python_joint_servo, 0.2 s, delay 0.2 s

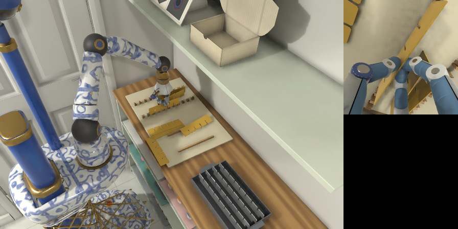R joints -50 41 -52 105 41 54 -101, 504 92 69, 0 1 -100, 16 99 1, 0, tips 0 -8 146, 5 4 146, -6 5 146. Torso joints 540. Base. Camera -113 -831 1126, 41 56 -72, 80 -60 -1
arm.servo_j([-0.874, 0.723, -0.912, 1.835, 0.710, 0.950, -1.768])
arm.gripper.move(0.000)
arm.move_thumb(0.000, -0.008, 0.146)
arm.move_index(0.005, 0.004, 0.146)
arm.move_middle(-0.006, 0.005, 0.146)
torso.move(0.540)
base.move(0.000, 0.000, 0.000)

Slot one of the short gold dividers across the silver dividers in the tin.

arm.servo_j([-0.916, 0.600, -1.026, 1.790, 0.584, 1.093, -1.730])
arm.gripper.move(0.011)
arm.move_thumb(0.000, 0.008, 0.137)
arm.move_index(-0.014, -0.008, 0.132)
arm.move_middle(0.013, -0.007, 0.132)
